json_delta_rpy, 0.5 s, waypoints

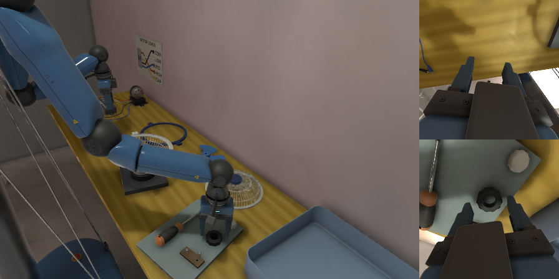R 433 -500 52, 0 0 -100, 78 -62 0, 66. L 384 239 217, 8 0 -100, -37 -93 -3, 55. Base. Camera 43 -947 718, 53 68 -50, 80 -59 5

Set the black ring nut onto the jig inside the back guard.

{"right": {"position": {"x": -0.2, "y": -0.2, "z": -19.7}, "rotation": {"roll": -0.1, "pitch": -0.1, "yaw": 0.0}}, "left": {"position": {"x": 0.5, "y": -0.2, "z": -0.1}}, "base": {"forward": -0.1, "left": 0.2, "turn_left": 0.0}}
